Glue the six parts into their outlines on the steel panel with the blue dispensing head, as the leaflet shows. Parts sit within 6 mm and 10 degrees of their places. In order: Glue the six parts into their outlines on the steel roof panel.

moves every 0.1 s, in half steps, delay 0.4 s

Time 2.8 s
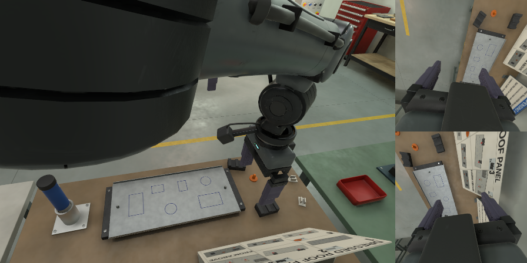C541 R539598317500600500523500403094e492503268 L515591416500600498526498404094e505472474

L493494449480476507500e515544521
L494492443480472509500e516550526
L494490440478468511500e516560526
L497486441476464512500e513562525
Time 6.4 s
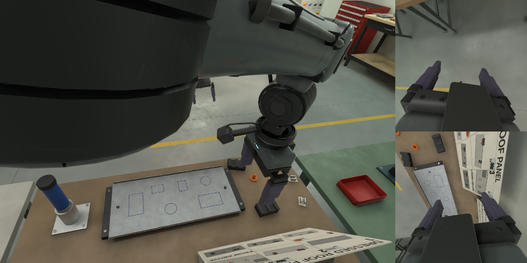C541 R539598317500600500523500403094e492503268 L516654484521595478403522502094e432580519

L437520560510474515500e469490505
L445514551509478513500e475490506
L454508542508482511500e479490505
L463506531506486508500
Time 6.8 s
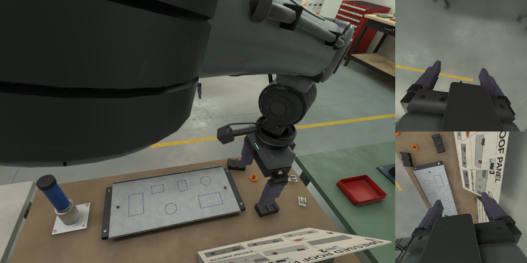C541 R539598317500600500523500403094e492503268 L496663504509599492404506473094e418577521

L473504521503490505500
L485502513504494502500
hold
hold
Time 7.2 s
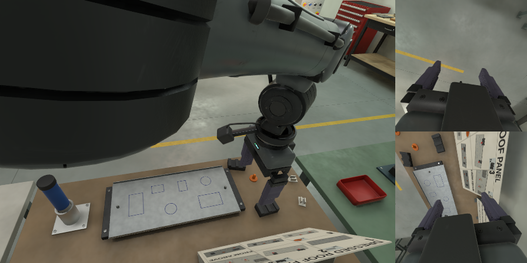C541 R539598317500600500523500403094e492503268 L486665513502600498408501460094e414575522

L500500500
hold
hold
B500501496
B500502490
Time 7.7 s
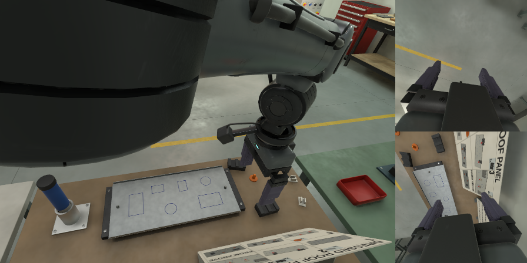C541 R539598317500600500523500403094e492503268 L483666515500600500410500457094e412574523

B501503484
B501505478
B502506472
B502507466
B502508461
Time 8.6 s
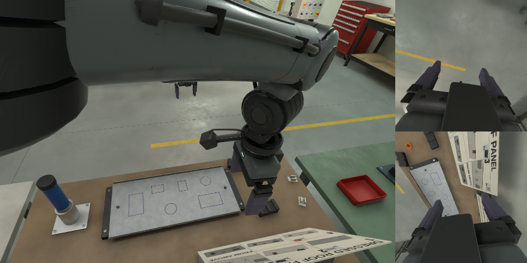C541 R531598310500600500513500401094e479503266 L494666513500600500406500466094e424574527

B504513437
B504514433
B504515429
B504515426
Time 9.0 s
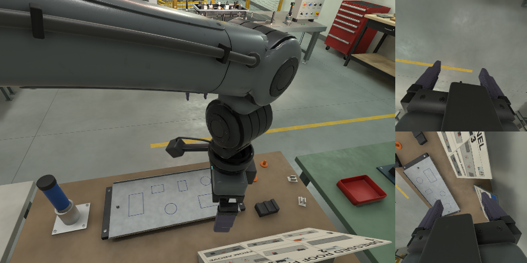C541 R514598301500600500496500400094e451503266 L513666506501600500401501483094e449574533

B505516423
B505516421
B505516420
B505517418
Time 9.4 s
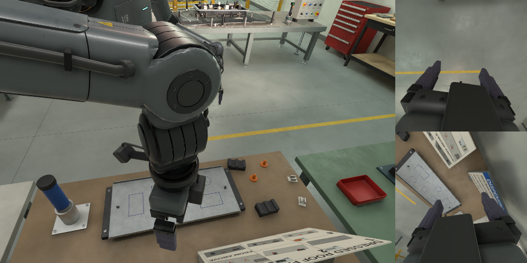C541 R494598294500600500478500402094e430503270 L530666497500600500400500501094e470574535

B505517416
B505517416
B505517416
B505517416
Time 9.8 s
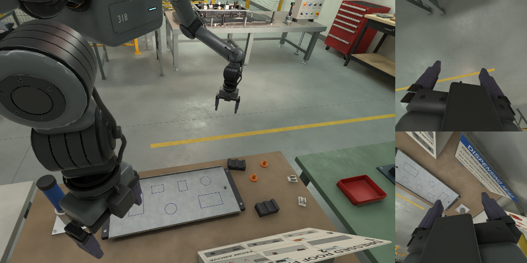C541 R467598291500600500455500411094e399503283 L551666479500600500403500525094e501574530

B505517417
B505517418
B505516420
B505516422
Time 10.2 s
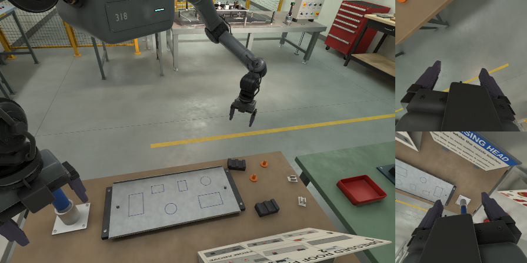C541 R434598296500600500431500427094e364503311 L569666451500600500414500552094e539574513

B504516425
B504515427
B504514430
B504513434
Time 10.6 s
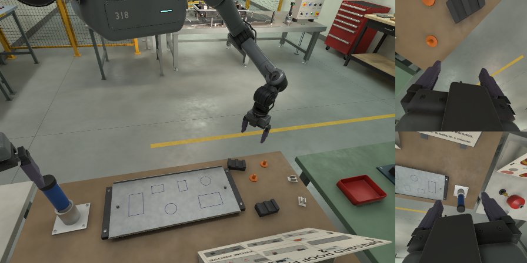C541 R411598305500600500417500444094e348503332 L577666428500600500428500569094e559574497

B504513439
B503512443
B503511447
B503510451
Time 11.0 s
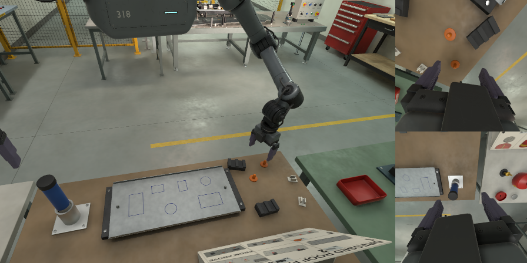C541 R390598321500600500407500464094e335503361 L579666403500600500445500584094e577574474

B502509457
B502507463
B502506468
B501505474
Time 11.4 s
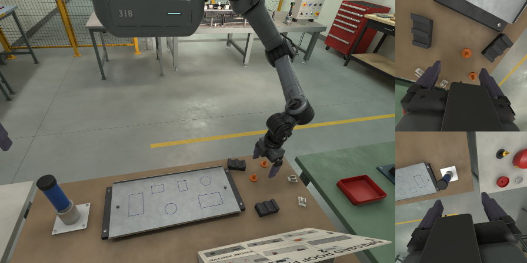C541 R377598336500600500402500481094e330503385 L577666383500600500461500592094e588574453

B501504480
B501503486
B500502492
hold
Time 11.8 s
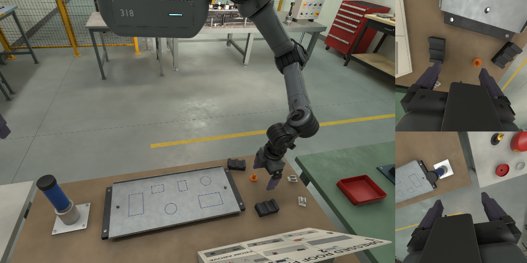C541 R369598347500600500400500493094e328503401 L574666370500600500472500596094e593574439

hold
hold
hold
hold
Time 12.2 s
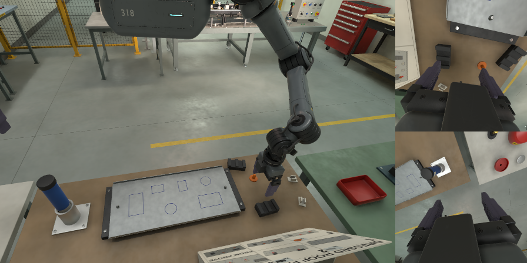C541 R367598351500600500400500498094e328503408 L572666365500600500477500597094e594574433

R506508498496500501500
R513516498490502500500e497512510
R526530499483502500500e496510512
R537542496474504501500e496518512
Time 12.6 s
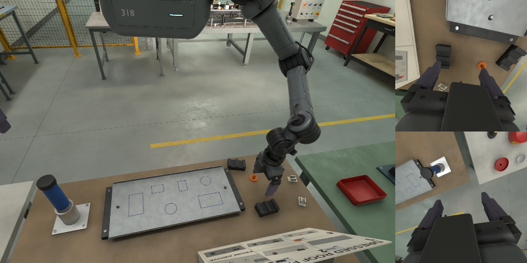C541 R367598351500600500400500498094e328503408 L572666365500600500477500597094e594574433

R545550495468504500500
R550550494466504500500
R550550494464504501500
R550552494466504500500
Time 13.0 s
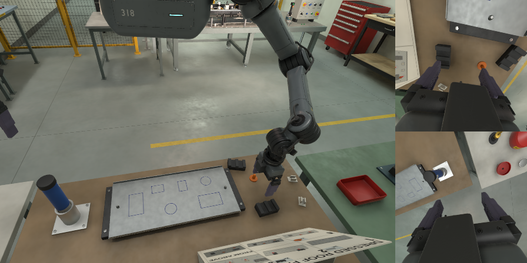C541 R372604351499599488400499500094e328506410 L572666365500600500477500597094e595574433

R548548495468504500500
R545544498468504500500
R539540497471504501500e505568538
R535536497476504500500e514594564
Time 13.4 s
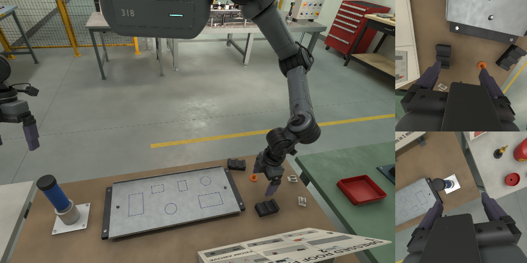C541 R381614350498594466400499502094e327512412 L572666365500600500477500597094e595574433

R530534498476504500500e529616585
R528534498474504501500e548630596
R530538498472504502500
R528534498475504503500
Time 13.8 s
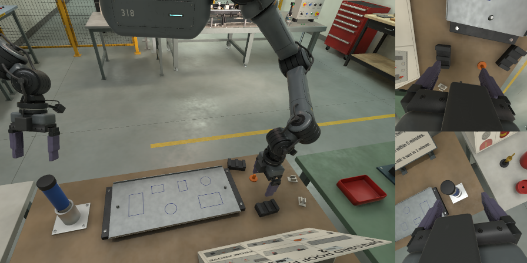C541 R391623349497584446400500506094e327527418 L572666365500600500477500597094e595574433

R520524498481502504500
R510512497488502504500
hold
R500502500
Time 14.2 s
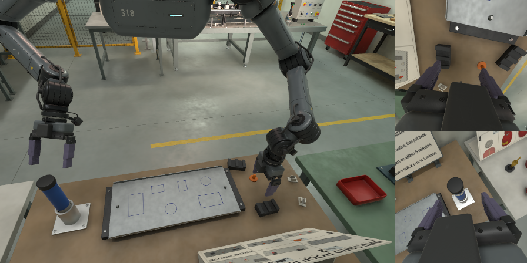C541 R398631349495573432400501509094e337553436 L572666365500600500477500597094e595574433

hold
hold
R500512497497500500482
R500526493492500499500
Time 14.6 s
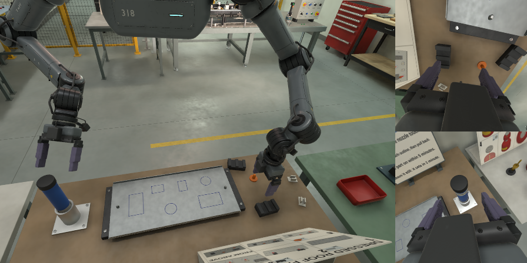C541 R400634348492568427400500510094e345564443 L572666365500600500477500597094e595574433

R500546486486500500500
R498566480480500502500
R498578470475500503500
R498580462475498503500
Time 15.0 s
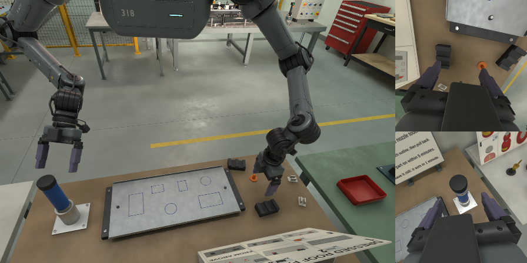C541 R400636348493567426400500510094e346564443 L572666365500600500477500597094e595574433

R495572452484500502500
R494560450494500499460
R495540459500500500460e520522466
R496524473501500502460
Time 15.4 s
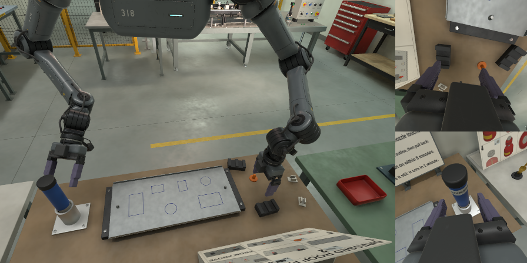C541 R399650342492554416400500510076e355574444 L572666365500600500477500597094e595574433

R499510488500500500460
R500512500503500500490
R500512500503500500490
R500512503503500500490
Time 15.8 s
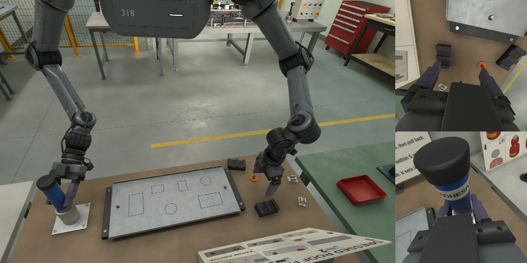C541 R398661333492549413400500510045e363582438 L572666365500600500477501597094e595574433

hold
hold
hold
hold
R501498502
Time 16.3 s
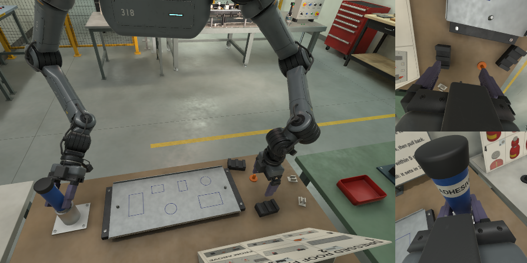C541 R398661332492549413400500510044e364583437 L572666365500600500477500597094e594574433

R501482502
R499452498
R499428498
R503414500500494500500
R515414504500490500500
R545438512497484500500
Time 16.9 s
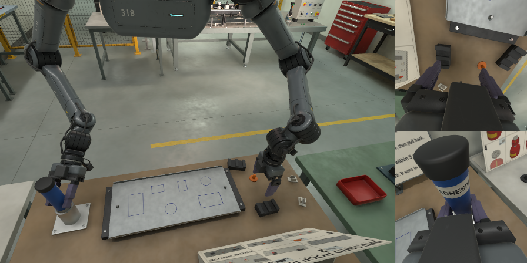C541 R399660332491550414400500510044e363582438 L572666365500600500477500597094e594574433

R583470524499480498500e501502502
R602496530500478500500
R601510529500478500500
R601520529499476498500
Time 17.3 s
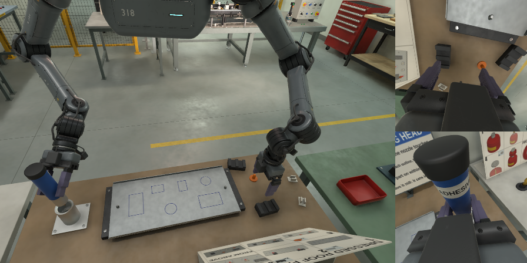C541 R401641333496550414400500504044e354574440 L572666365500600500477500597094e594574433

R601526531499476498500
R601530531500476500500
R598530531500478500500
R592532530500478500500e537526491
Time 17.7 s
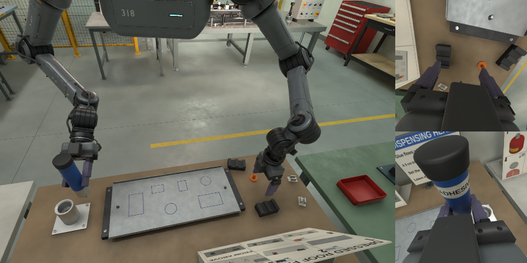C541 R420641338509550414401500490044e358578440 L572666365500600500477500597094e595574433

R583532527500480500500e534522488
R552530515500488500500e527516490
R523528508
R505516504
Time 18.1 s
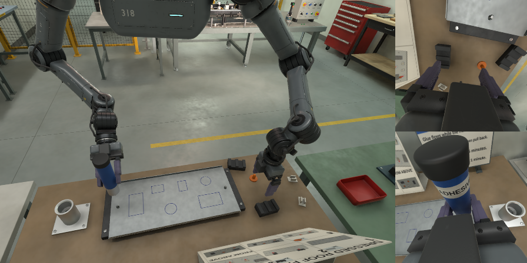C541 R442647345524550417404500473044e366584441 L572666365500600500477500597094e595574433

hold
hold
R499498498
hold
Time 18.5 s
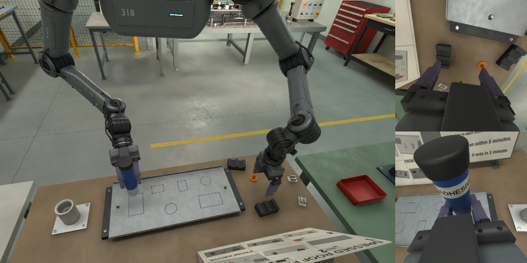C541 R454654349532550419407500464044e373588439 L572666365500600500477500597094e594574433

hold
R499498498
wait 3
R498504501494498499500
R498510504490498497500
R498520504492498496500
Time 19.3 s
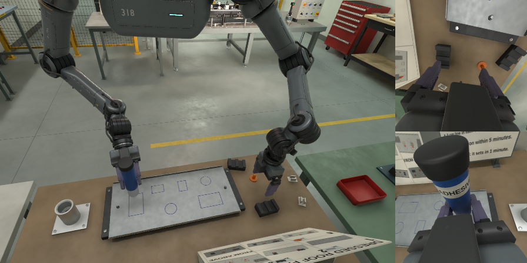C541 R454655349532550419407500464044e373588439 L572666365500600500477500597094e594574433

R500524503
R500516500
hold
hold
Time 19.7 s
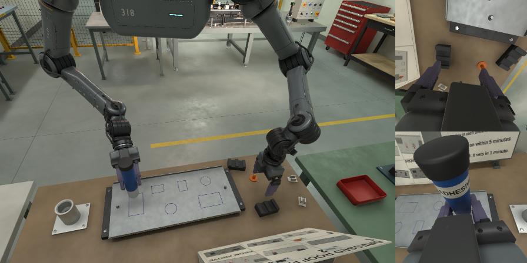C541 R454656349533546418407500463044e373588439 L572666365500600500477500597094e594574433

hold
hold
R500500500
R500502500
R500504500
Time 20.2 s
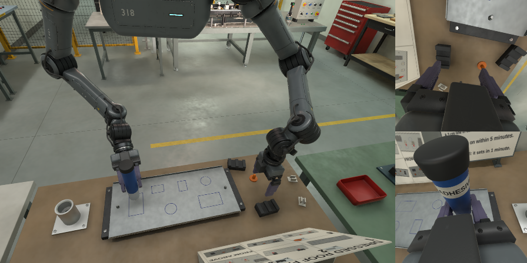C541 R454660349534545418407500462044e375589439 L572666365500600500477500597094e594574433

R500504500
R500504500
R500502500
R500502500
R500502500
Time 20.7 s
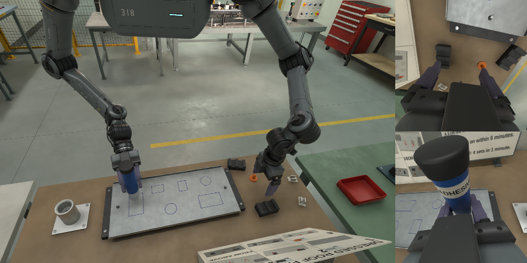C541 R454660349534545418407500462044e375589439 L572666365500600500477500597094e594574433

R500504500
hold
R500498500
hold
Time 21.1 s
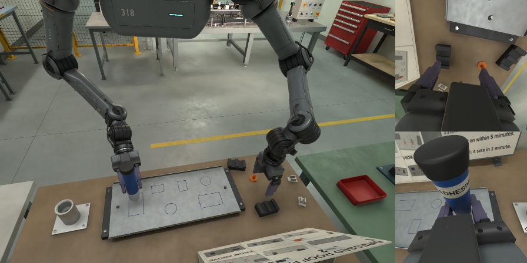C541 R454661349534545418407500462044e376589439 L572666365500600500477500597094e594574433

hold
R500498500
hold
hold
R498496501498502501500
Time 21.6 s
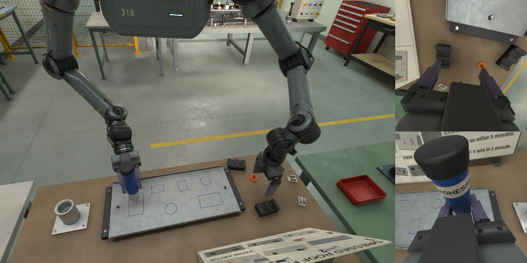C541 R454661349534546418407500462044e376590438 L572666365500600500477500597094e594574433

R500496500
R503496490499502498500
R505496479
R506498474
R506500474
R504498475
R505496477
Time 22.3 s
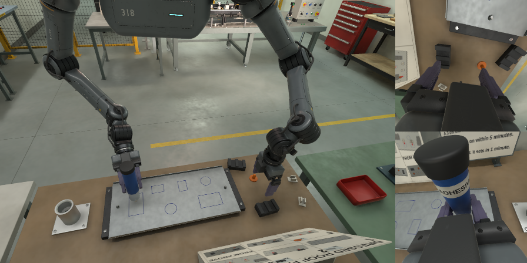C541 R454661349533545417407500463044e376590439 L572666365500600500477500597094e594574433

R505488487
R505482497
R516482501500496500500
R536486502500492500500
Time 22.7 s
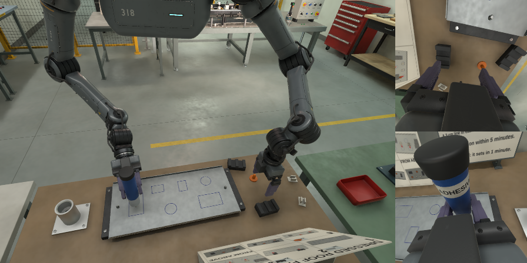C541 R455661343533545417407500464044e378591436 L572666365500600500477500597094e594574433

R563490499500488500500
R582496501500486500500
R589498501500484500500
R586500500500484500500
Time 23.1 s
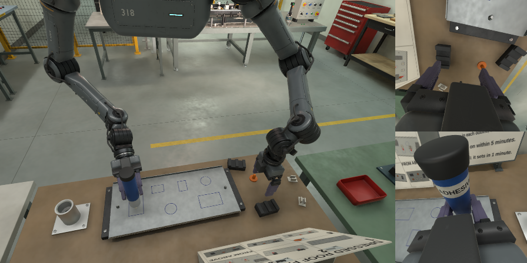C541 R457658342533545417407500462044e378591435 L572666365500600500477500597094e594574433

R569508500500488500500e537512476
R546516502500492500500e529510479
R523516501
R508510501
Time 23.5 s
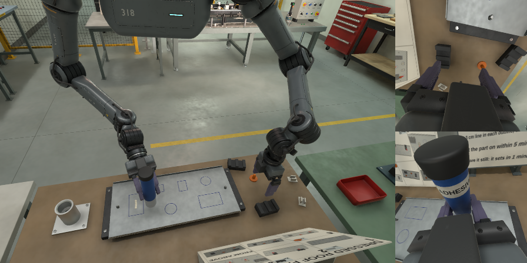C541 R476657342543545422412500452044e388596430 L572666365500600500477500597094e594574433

R510504503
R519500506
R526498506
R526498506
